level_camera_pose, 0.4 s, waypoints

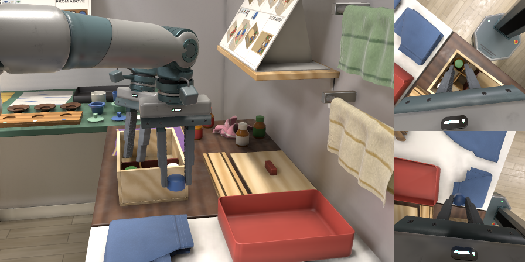R -41 367 707, 0 100 0, -98 0 -18, 36. L -158 412 924, -14 97 -20, -82 0 57, 33. Base. Camera 532, 0 35 94, 100 0 0
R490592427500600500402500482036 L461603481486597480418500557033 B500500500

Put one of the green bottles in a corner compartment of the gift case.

R490592427500600500402500482030 L461602481486597480418500557033
